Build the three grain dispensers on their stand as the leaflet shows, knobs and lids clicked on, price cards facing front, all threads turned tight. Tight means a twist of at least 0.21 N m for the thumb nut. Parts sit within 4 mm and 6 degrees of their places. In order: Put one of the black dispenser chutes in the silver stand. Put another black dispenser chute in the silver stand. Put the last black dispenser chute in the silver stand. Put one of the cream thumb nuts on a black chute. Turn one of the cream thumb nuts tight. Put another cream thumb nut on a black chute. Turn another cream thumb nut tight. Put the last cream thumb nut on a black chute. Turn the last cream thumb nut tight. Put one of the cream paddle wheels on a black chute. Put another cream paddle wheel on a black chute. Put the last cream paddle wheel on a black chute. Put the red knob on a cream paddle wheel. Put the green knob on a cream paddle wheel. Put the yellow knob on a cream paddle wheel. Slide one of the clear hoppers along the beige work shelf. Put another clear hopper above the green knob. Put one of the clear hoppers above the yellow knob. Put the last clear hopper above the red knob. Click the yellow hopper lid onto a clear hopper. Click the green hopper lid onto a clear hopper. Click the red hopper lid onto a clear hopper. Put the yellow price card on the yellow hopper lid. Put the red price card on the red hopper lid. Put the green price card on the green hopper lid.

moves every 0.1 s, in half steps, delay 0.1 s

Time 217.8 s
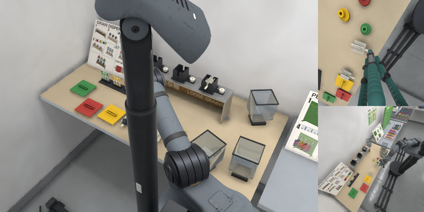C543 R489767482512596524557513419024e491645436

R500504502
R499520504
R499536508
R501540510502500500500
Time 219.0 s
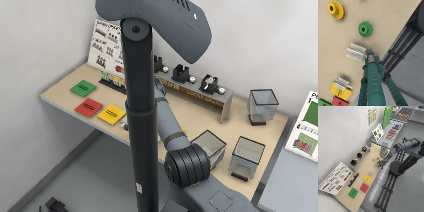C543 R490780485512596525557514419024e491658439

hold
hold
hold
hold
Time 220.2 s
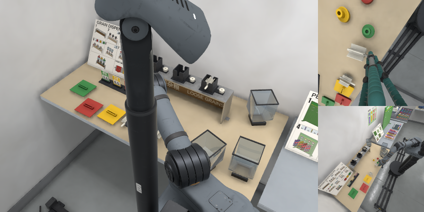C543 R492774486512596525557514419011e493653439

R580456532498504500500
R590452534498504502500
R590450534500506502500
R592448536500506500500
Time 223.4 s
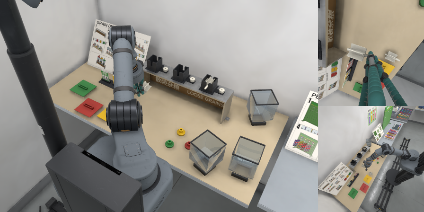C543 R475748544514596524550514415011e467634486

hold
hold
hold
hold
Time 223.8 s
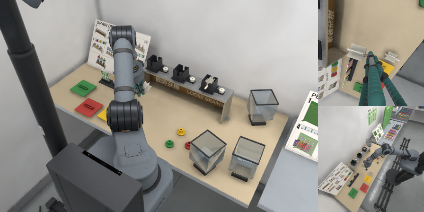C543 R475748544514596524550514415011e467634486

R530474502500502500500
R562448507
R584432508500504502500
R594426508
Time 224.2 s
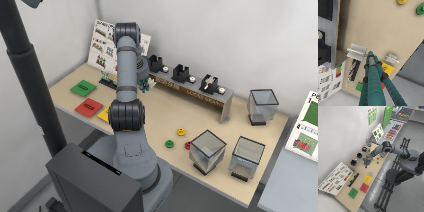C543 R484741545514596524549514414011e472631484

R596422510500504500500
R593424516500504500500
R591432526500504500500
R590442536500504500500
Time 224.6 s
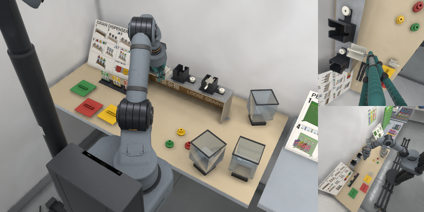C543 R505724548514596524546515413011e486623480

R577464550500504500500
R560488559502504500500
R540516555502504498500
R526530542
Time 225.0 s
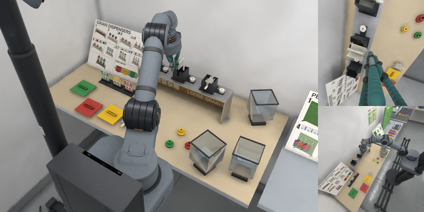C543 R521718558514596522543514411011e497631484

R513522524
hold
R500498502
hold
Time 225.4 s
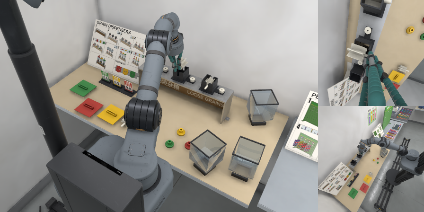C543 R523722562515596523543515411011e499640488

hold
hold
hold
hold
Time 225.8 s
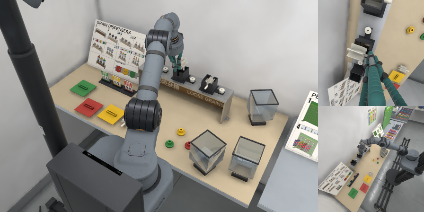C543 R523722562515596523543515411011e499640488

hold
hold
R502500500
hold
R502500500
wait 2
R500504500
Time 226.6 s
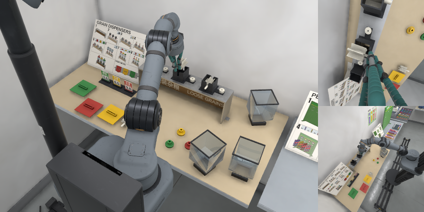C543 R523722562515596523543515411011e500640488

R500508502
R498516502
R498524500
R500530500
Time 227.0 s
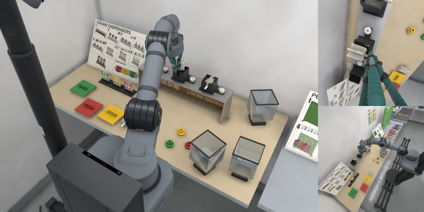C543 R523725562515596523543515411011e500642489

R502532500
R500536500
R500536500
R500536500
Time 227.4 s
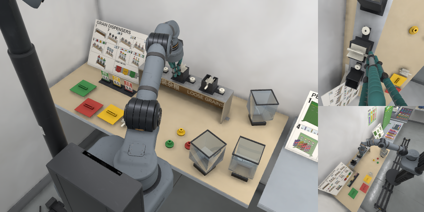C543 R523733563515596523543515411011e500645490

R500532500
R500520500
R500506500
hold
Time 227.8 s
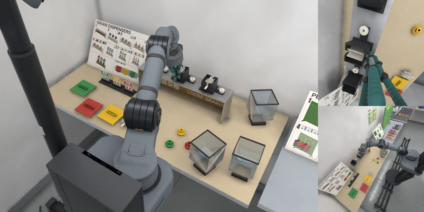C543 R523737563515596524543515411011e500647491

hold
R500502500500500500510
R500502500500500500509
hold
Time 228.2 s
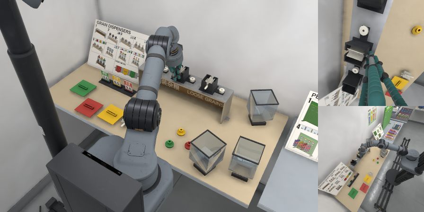C543 R523737563515596524543515411015e500647491

hold
hold
hold
R492482487
R480468473500500500504
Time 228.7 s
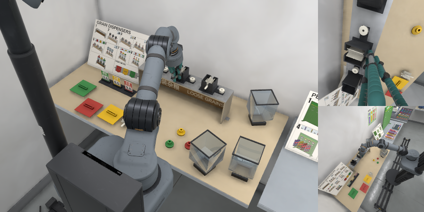C543 R523737562515596524543515411020e499645490

R465476462
R452498454498500502500
R434522452496500501500
R419538447494500501500
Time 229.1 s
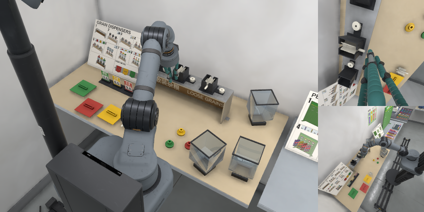C543 R516734555515596524543515411024e495635486

R412544442494500501500
R410546440493500503500
R410546440493502503500
R410546440493502503500
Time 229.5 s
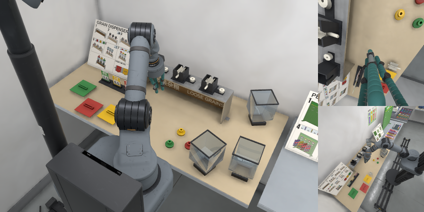C543 R497743543513597521543513411024e483631485

R410544440
R410544440494500501500
R410544440493500503500
R410546442495500503500
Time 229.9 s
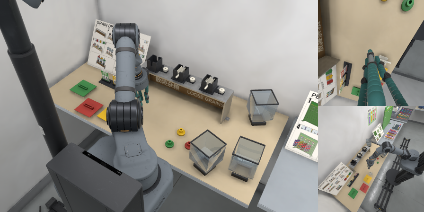C543 R477753530512598517543511410024e469632484

R412546442495500503500
R415542445496500501500
R428536451496500501500
R443528461496500501500
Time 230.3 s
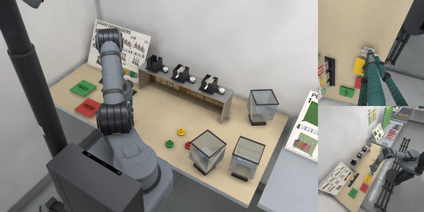C543 R457763518509599514542508410024e453636483

R471516479
R493504495
hold
hold
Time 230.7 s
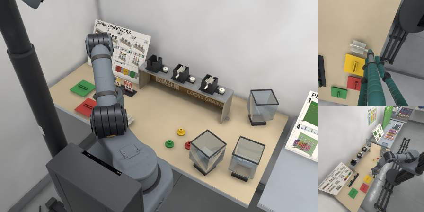C543 R449766513509599512542507410024e447639482

hold
hold
R497520504
R497540508
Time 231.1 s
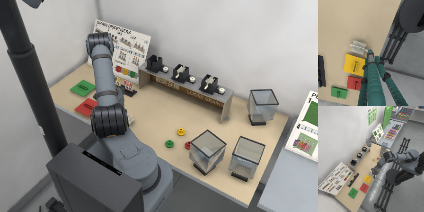C543 R450767513509599512542507410024e447639482

R499546508
R501540508502502500500
R503536507
R503532507
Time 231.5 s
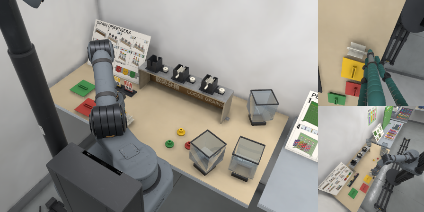C543 R450778515509599512541507409024e446649485

R501520504
hold
R500500500
R500500500500498500476
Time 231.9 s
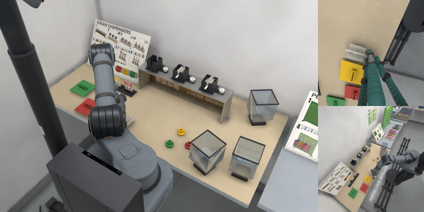C543 R450780515509599512541507409024e446652485

hold
R500500500500500500500
hold
hold
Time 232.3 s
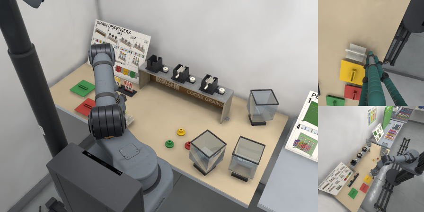C543 R450780515509599512542507410013e446652485

hold
hold
hold
hold
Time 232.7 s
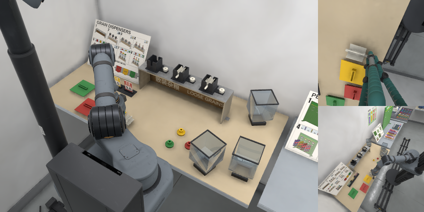C543 R450780515509599512542507410011e446652485

hold
R506478501
R516456502
R540452504
R566462506
